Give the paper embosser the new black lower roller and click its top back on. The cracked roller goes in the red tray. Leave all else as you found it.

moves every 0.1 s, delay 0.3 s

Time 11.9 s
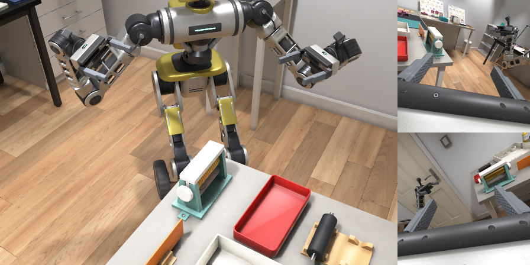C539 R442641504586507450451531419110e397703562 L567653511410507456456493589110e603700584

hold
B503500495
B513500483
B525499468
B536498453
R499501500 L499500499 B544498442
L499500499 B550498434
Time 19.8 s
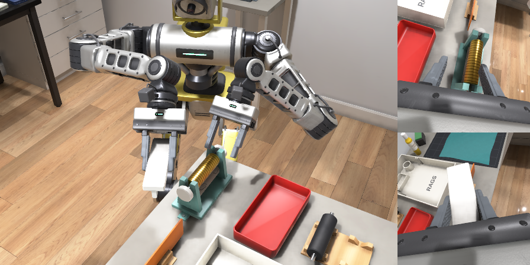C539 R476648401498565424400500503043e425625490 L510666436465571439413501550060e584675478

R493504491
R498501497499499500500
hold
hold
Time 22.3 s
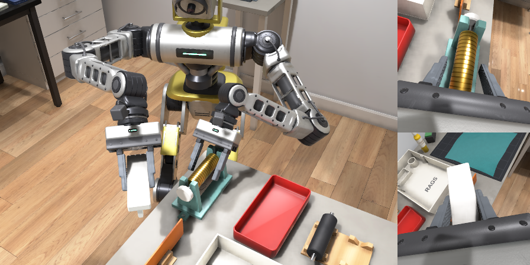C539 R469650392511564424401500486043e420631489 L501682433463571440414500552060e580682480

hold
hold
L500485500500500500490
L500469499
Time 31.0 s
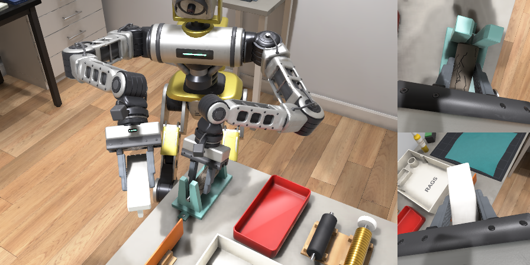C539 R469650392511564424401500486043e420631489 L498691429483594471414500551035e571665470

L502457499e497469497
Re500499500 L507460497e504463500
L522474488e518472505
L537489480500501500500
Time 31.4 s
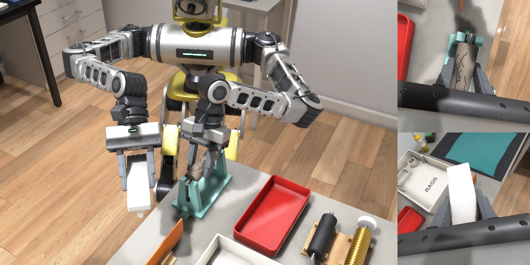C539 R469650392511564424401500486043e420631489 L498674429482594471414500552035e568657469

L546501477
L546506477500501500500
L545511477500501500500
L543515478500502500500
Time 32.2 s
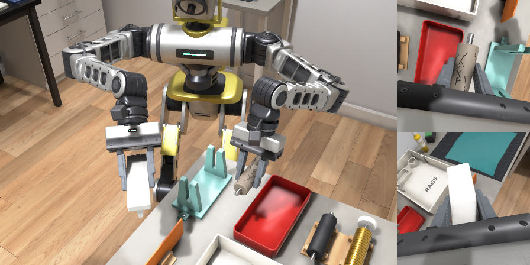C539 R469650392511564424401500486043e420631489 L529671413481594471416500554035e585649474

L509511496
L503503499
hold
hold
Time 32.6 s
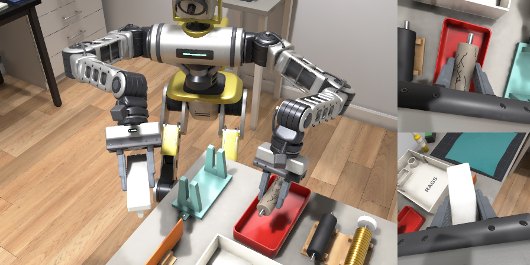C539 R469650392511564424401500486043e420631489 L541681407482594471417501555035e591653477

L499512501
L499524501
L500529501
L500526501
L500520501
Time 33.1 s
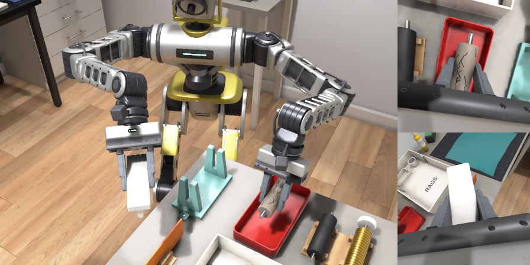C539 R469650392511564424401500486043e420631489 L541684407482594471417501555035e592656478

L500514500
L500506500
hold
L500500500
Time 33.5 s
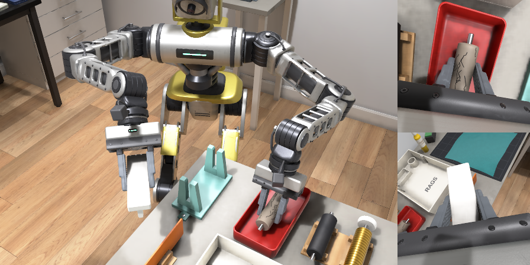C539 R469650392511564424401500486043e420631489 L541694407481594471417501555035e593660479

hold
L500501500500500500511
hold
hold
hold
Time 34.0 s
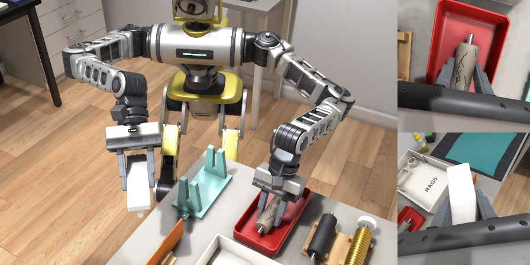C539 R469650392511564424401500486043e420631489 L541696407482594471417501555035e593660479

L500497500
L500486500
L501472500
L504461498
L510458494500499499506
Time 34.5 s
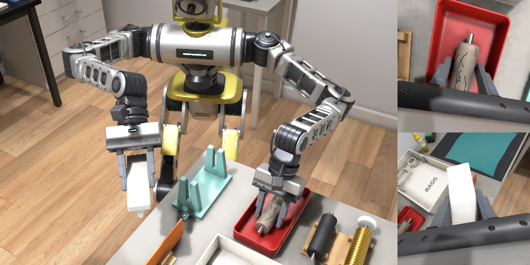C539 R469650392511564424401500486043e420631489 L541696407482594471417501555046e593660479

L523469486499499498500
L536484479498499497505
L544498476498498496500
L544504475498498495503
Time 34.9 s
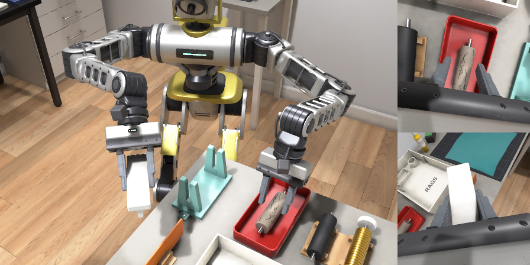C539 R469650392511564424401500486043e420631489 L543681406482594470416501555052e592654478

L537504479498498496500
L527500485498499497500
L515499492
hold
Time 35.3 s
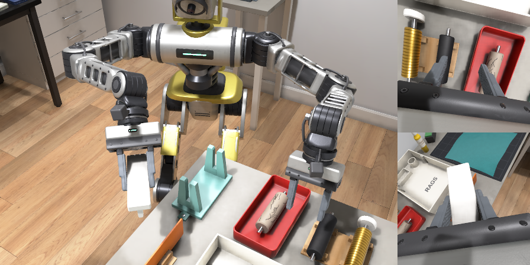C539 R469650392511564424401500486043e420631489 L560678396488594468415507553060e591650477

hold
hold
L498513495
L498526490
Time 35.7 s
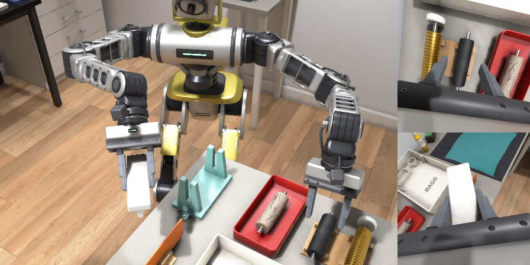C539 R469650392511564424401500486043e420631489 L568678392491594466415510552060e590649477

L498532490
L499529493
L499523497499500500500
L499516499
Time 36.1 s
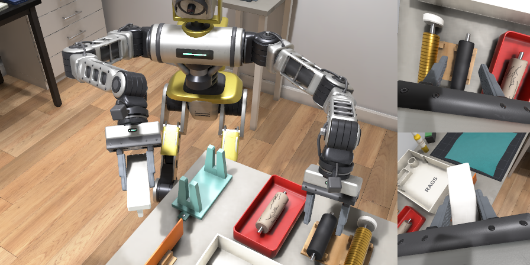C539 R469650392511564424401500486043e420631489 L567683389491594466415510552060e588651476

L500508500
hold
hold
L500499500500500500464
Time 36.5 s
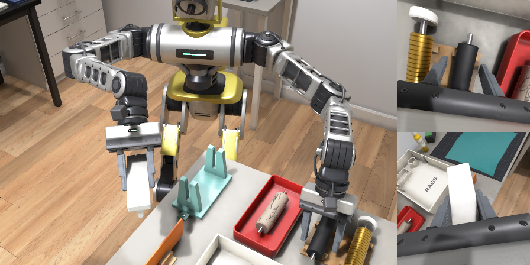C539 R469650392511564424401500486043e420631489 L567693388491593465415511552060e588655476

hold
hold
hold
hold
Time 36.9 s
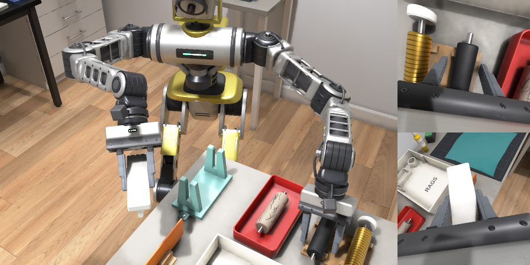C539 R469650392511564424401500486043e420631489 L567694388491593465415511552052e588656476

hold
L498487501
L494473503
L484464509
L473465516501500501500
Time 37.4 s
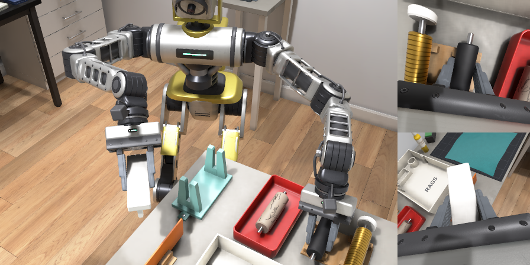C539 R469650392511564424401500486043e420631489 L567694388491593466415511552035e588656476

L466470521
L462476523501500502500
L460480524501500502500
L458484525502500502500
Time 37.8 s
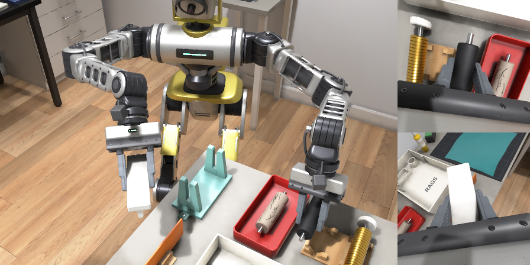C539 R469650392511564424401500486043e420631489 L558679393490594466415510552035e588651475

L457487526
L457488526501500502500
L457489526501500502500
L457491526501500502500
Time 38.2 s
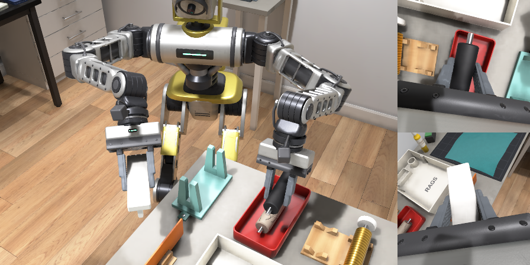C539 R469650392511564424401500486043e420631489 L540672403488594468415507552035e587649475

L457493526501500502500
L457494526502500502500
L457496526502500502500
L458498525
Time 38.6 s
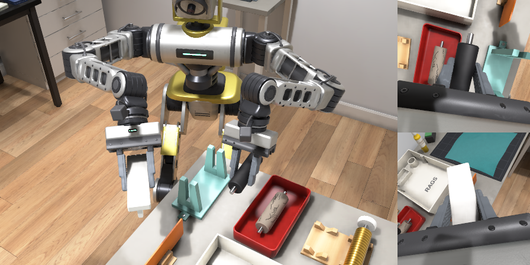C539 R469650392511564424401500486043e420631489 L521667415485594468414504551035e582647472

L466502520501500501500
L476504515
L488504508500500501500
hold
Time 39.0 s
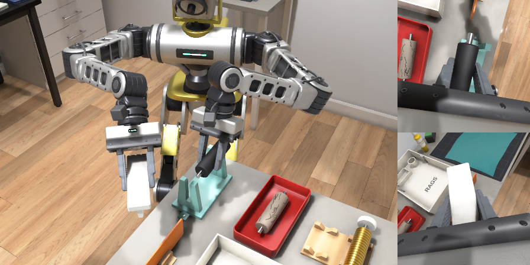C539 R469650392511564424401500486043e420631489 L503666426483594470414501551035e572646469

hold
hold
hold
hold
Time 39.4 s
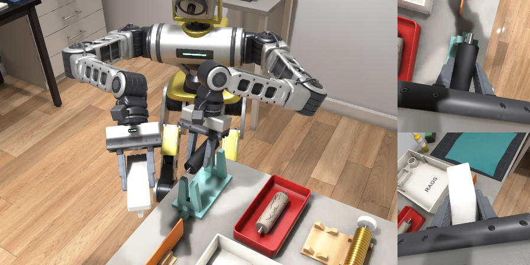C539 R469650392511564424401500486043e420631489 L498668429483594470414500551035e569647468

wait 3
L500507500
L500514500
L501517500
L501517500
L500523500
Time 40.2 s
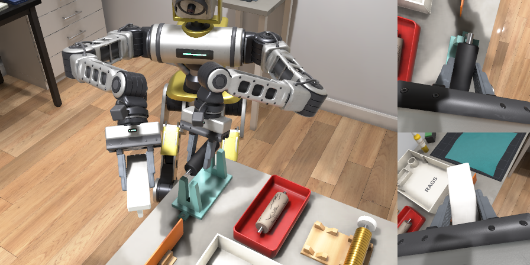C539 R469650392511564424401500486043e420631489 L498671429482594470414500551035e570649469

L499529500
L500531500501500500500
L500528500
L500521501
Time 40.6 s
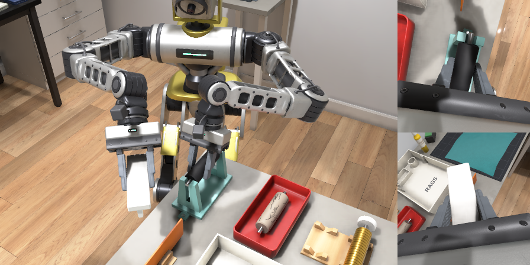C539 R469650392511564424401500486043e420631489 L499679429482594470414500552035e571652469

L500514501
L500506501
hold
L500502500
